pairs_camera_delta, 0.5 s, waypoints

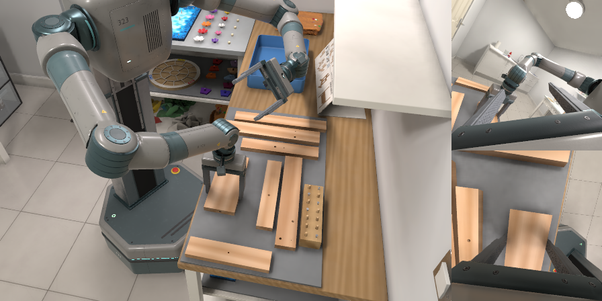R -4 135 1270, 1 71 71, -97 -16 17, 100. L 68 -157 1181, -68 52 -52, -52 -84 -16, 118. Base. Camera 1818, -1 -71 -71

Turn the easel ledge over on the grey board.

R: position x=-11 y=-41 z=-33 rotation rx=+10.4 ry=+6.3 rz=+3.9 grip=-10 | L: position x=+0 y=-1 z=+3 | base forward=+0 left=+0 turn_left=+0.0
